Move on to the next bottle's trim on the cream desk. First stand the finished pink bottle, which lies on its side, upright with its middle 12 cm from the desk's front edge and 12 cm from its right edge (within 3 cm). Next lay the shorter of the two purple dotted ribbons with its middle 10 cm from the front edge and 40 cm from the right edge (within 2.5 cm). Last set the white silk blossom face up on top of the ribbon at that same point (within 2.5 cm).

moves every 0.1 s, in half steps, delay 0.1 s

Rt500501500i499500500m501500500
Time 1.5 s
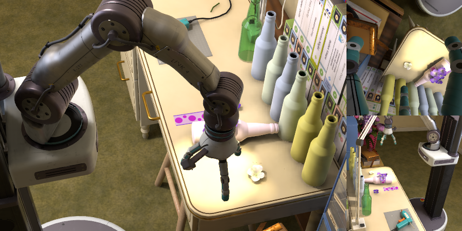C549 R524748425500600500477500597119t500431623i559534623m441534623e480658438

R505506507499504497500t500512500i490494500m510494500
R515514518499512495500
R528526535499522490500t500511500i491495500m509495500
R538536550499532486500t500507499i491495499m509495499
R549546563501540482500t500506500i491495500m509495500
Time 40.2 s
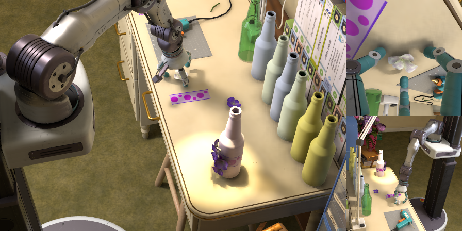C549 R508800549517596523458486590061t500463623i533519623m468519623e480697511

Rt500505500i496498500m504498500
Rt500505500i496498500m504498500
Rt500505500i496498500m504498500
Rt500505500i496498500m504498500
Rt500505500i496498500m504498500
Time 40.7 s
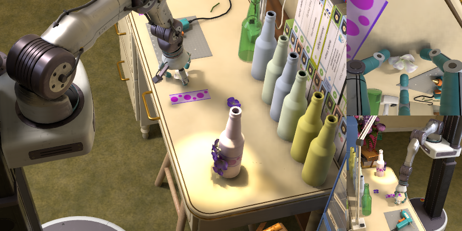C549 R508800549517596523458486590050t500470623i528516623m472516623e480697511

Rt500505500i496498500m504498500
Rt500505500i496498500m504498500
Rt500505500i496498500m504498500
Rt500505500i496498500m504498500
Rt500505500i496498500m504498500
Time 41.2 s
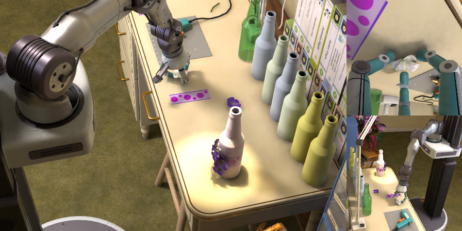C549 R508800549517596523458486590037t500477623i523513623m478513623e480697511

Rt500505500i496498500m504498500
Rt500505500i496498500m504498500
Rt500505500i496498500m504498500
Rt500505500i496498500m504498500
Rt500505500i496498500m504498500
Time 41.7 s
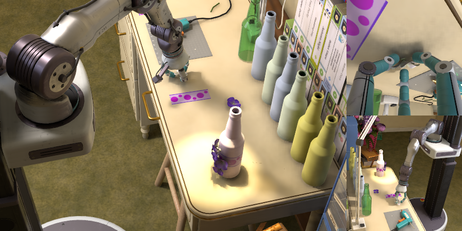C549 R508800549517596523458486590024t500485623i517510623m483510623e480697511

Rt500505500i496498500m504498500
Rt500505500i496498500m504498500
Rt500501500i496498500m499500500
Rt500502499i499500500m501499499
Rt500505497i496498498m506496497
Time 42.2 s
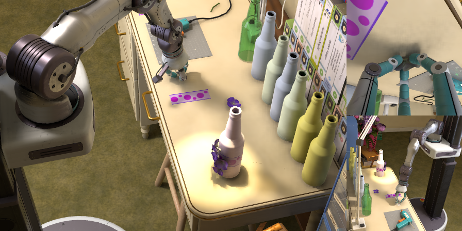C549 R508800549517596523458486590016t500489624i513508623m484509624e480697511

Rt500508496i492496496m511493495
hold
hold
Ri495498498
hold
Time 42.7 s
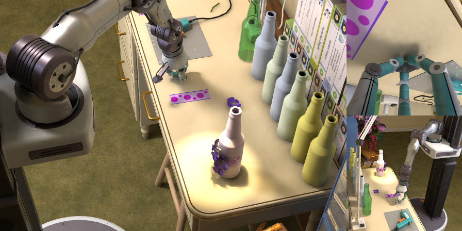C549 R508800549517596523458486590011t500492622i511506622m486508623e480697511

hold
R499482497503500499500
R501464494506502497500
R511450476515506490500
R520452454520510486500
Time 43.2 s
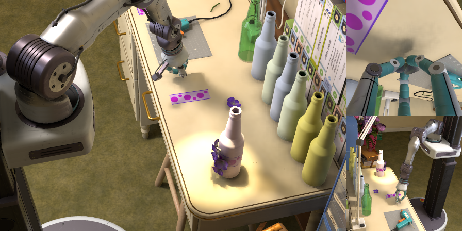C549 R509796549519595526459484590009t500493622i510506622m487507623e480694511

R530470427524516482500i496499498m509494495
R537494415525520480500i496500498m508494495
R532520428520516481500i496500498m508494495
R521536455511510488500i497500498m508494495
R511542476506504494500t499503499i497500499m508494496
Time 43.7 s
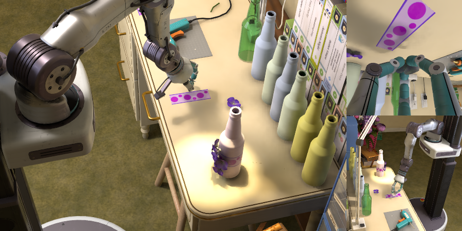C549 R516793533538584539467473590008t500493622i509505621m488507622e487688504

R506536490t499503499i497500499m508494496
R501522494t499503499i497500499m508494496
Rt499503498i496500498m508494495
Rt499503498i497500499m508494495
Rt499503498i497500499m508494495
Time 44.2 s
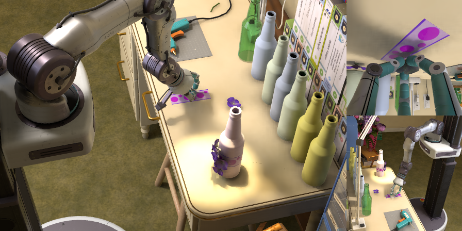C549 R516800532540583540468472590008t500493622i509505621m488507622e488696504

Rt499503499i497500499m508494495
Rt499503499i497500499m508494495
R500500496495500504500t500502500i498500500m504497498
R499500495487500515500t500500499i499500500m500500501
R499502495478500522500t500498500i502501500m498501500
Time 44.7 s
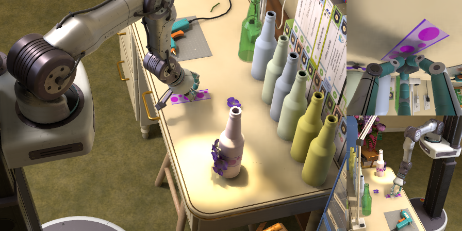C549 R516800531538585538468474591008t500493622i510506622m488507622e488695504

R497502494477500524500t500495500i504502500m497502500
R494500490482500520500t500488500i508505500m494504499
R490498485489500512500t500488501i508505501m492504500
R485498482i505503501m496502500
R483500481m500500501
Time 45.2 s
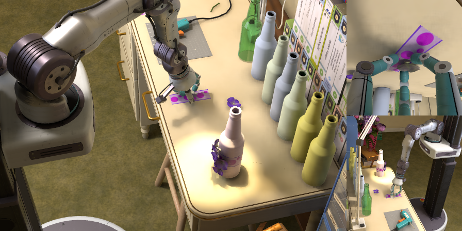C549 R514800529524594524472483594027t500482623i517510622m481511623e488692504

R485496482i500500501
R487490483i500500501
R490478485
R494462490
R497452494
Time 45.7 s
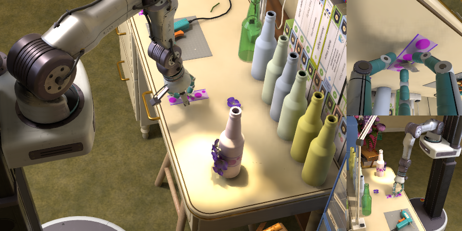C549 R511798526524594524472483594028t500479623i518510623m482510623e488689503

R499452495
R499464497
R499482497
hold
hold
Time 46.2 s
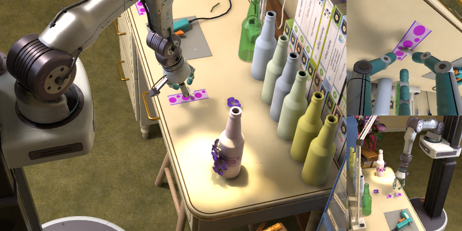C549 R510789525524594524472483594028t500479623i518510623m482510623e487680502

hold
R503500502495500504500t500505500i495497500m505497500
R505502507490500510500
R508506514484498516500t500505500
R511508518479498520500t500505500i495497500m505497500
R511508520477498524500t500505500i495497500m505497500
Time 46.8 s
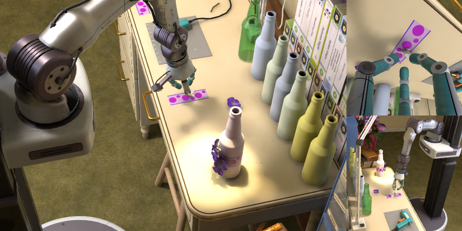C549 R511790527516597516472489595018t500484623i513508623m486508623e487681502

R511506520478498522500t500505500i495497500m505497500
R507504516481498517500t500505500i495497500m505497500
R504502509486498513500t500505500i495497500m505497500
Rt500505500i495497500m505497500
Rt500505500i495497499m505497499
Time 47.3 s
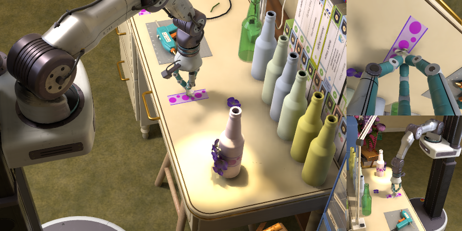C549 R513792531500600500472500596003t500492623i507504624m493504624e487691504

R499500497500500500500i497498499m503498499
Rt500505498i493496496m507496496
Ri493496496m507496496
R498498499
Rm507496496
hold
R497498501
hold
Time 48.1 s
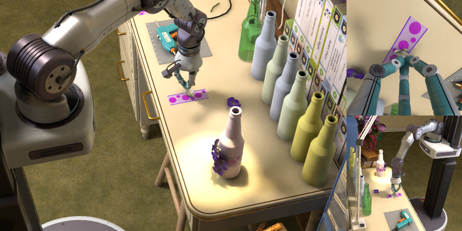C549 R513792531500600499472500596000t500494624i505503624m495503624e487692505

hold
hold
R498508496
R498520496
R495524497
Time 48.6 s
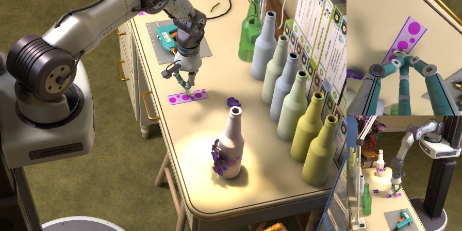C549 R513793532500600499472500596000t500494624i505503624m495503624e487692505

R493520496
R491514492
R491510492
R491500495
R493492496500498500500
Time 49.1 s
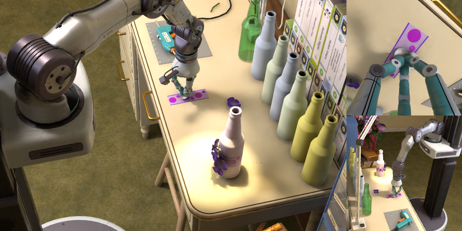C549 R511798531500600499472500596000t500494624i505503624m495503624e487696505

R496480495
R498468496
R499462497
R498464499
R498478499
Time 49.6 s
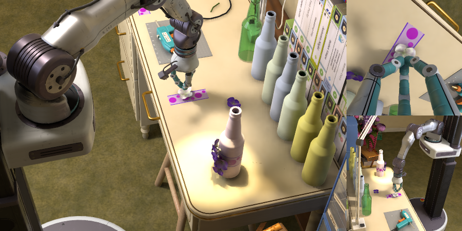C549 R511791530500600500471500596000t500494624i505503624m495503624e486690505

R498490499
R499498497
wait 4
R499500497
Rm506497496
hold
R499498497
hold
R496490495t500498500i499500499m501499499
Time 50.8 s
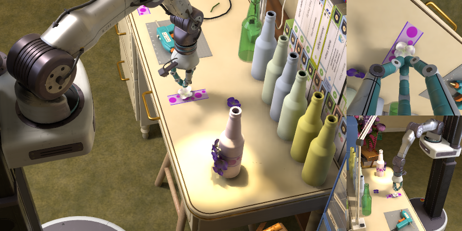C549 R511790530500600499471500596000t500494624i505503624m495503624e486688505

R492478491t500474506i521512506m479512506
R486460485t500446503i546527503m454527503
R481446477t500448501i552530499m447530499
R478436474t500459494i540523494
R478434474t500479494
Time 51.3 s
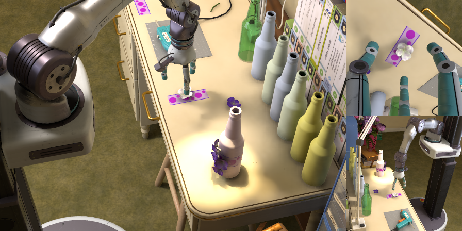C549 R508781527500600500471500596096t500444628i547527629m453527628e485679503

R481442477t500490496i508504496m493504496
R483456481
R488472489
R494486494t500501500
hold
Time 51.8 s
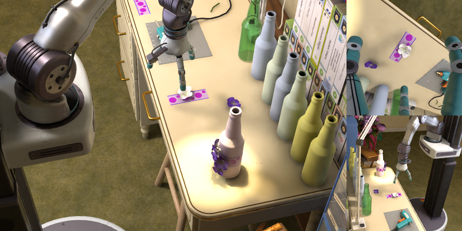C549 R504770523500600500471500596119t500430623i559534623m441534623e481666499

hold
hold
hold
hold
hold
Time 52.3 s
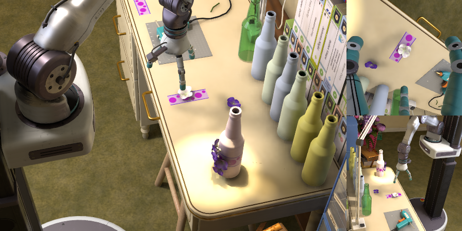C549 R504769523500600499471500596119t500431623i559534623m441534623e481666499

hold
hold
hold
hold
hold
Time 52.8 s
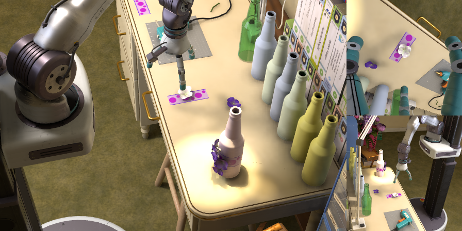C549 R504769523500600499471500596119t500431623i559534623m441534623e481666499

done
